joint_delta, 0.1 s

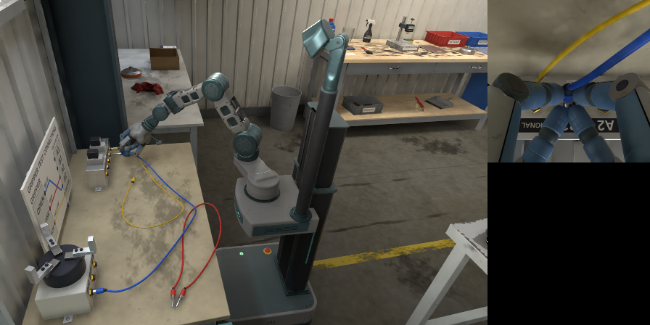R joints 75 -48 28 101 -21 10 -64, 652 -303 67, 69 4 -72, 47 74 49, 11, tips 0 -19 156, 19 0 156, 0 11 153, -11 0 153. Torso joints 500. Base. Camera 416 1074 928, -20 -80 -56, -98 19 7

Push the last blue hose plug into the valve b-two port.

R490509508479499529497489t500506497i489500495m500498499r503500499 B500500500
